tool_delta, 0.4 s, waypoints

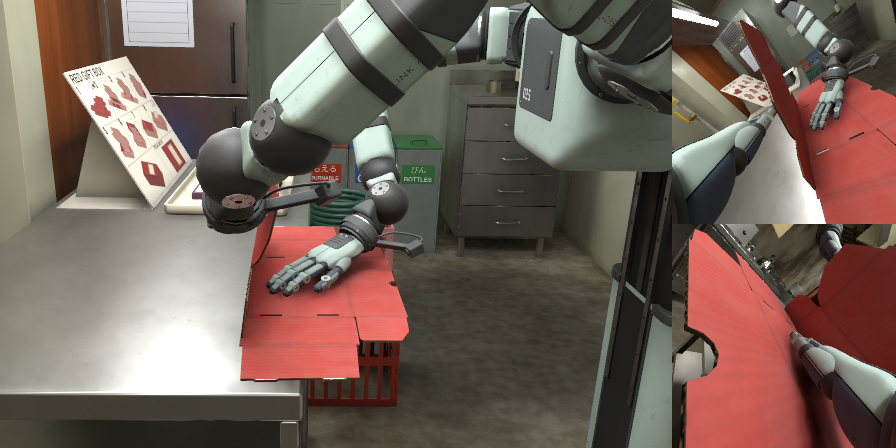R -15 433 916, -25 94 -22, -70 -33 -63, 26, tips 46 87 62, 23 121 80, 4 130 84, -15 122 81. L -89 286 717, 12 96 26, 37 20 -91, 24, tips 46 -88 62, 23 -121 81, 4 -127 88, -15 -122 82. Base. Camera 1244, 1 31 95, 100 -2 0

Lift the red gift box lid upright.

R501493506505500499485t500500501i500497504m501489511r501494506 L557527525490501508502t503502501i500499499m500498497r500499500 B500500500
